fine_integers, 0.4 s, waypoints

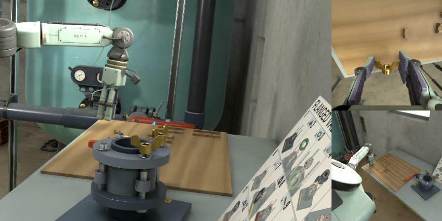R 616 483 57, -9 -9 -99, -15 -98 10, 52. Base. Camera 921 -909 376, -9 98 -20, 99 10 8
61555,48287,5747,30348,-2333,-1270,5173,0,0,0

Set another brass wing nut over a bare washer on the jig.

65349,34153,9180,26858,-5742,1946,4214,2,-1,0
